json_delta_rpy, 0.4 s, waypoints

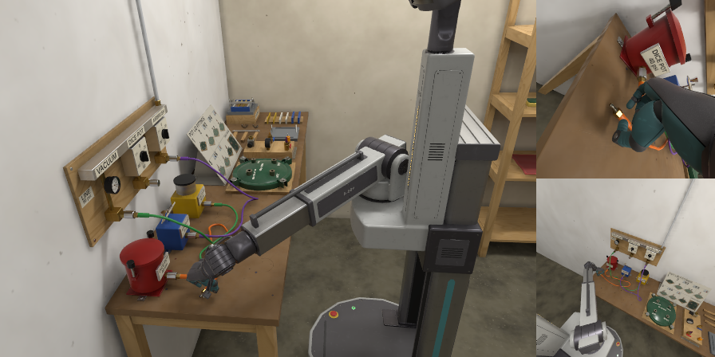R 605 357 17, -10 -33 -94, 96 -29 0, 9, tips 18 28 104, 17 68 105, 6 36 86, -8 31 78, -18 32 70. Base. Camera 216 1264 925, 16 -86 -48, -99 -15 -6

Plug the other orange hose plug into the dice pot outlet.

{"arm": {"position": {"x": 0.8, "y": 4.0, "z": -14.7}, "rotation": {"roll": -3.6, "pitch": 0.7, "yaw": 0.3}, "thumb": {"thumb_x": -0.1, "thumb_y": 0.6, "thumb_z": 0.4}, "index": {"index_x": -0.2, "index_y": -0.2, "index_z": -0.1}, "middle": {"middle_x": 0.0, "middle_y": 0.0, "middle_z": 0.1}, "ring": {"ring_x": 0.2, "ring_y": 0.1, "ring_z": -0.7}, "little": {"little_x": 0.2, "little_y": 0.7, "little_z": 0.0}}, "base": {"forward": 0.1, "left": 0.0, "turn_left": 0.0}}
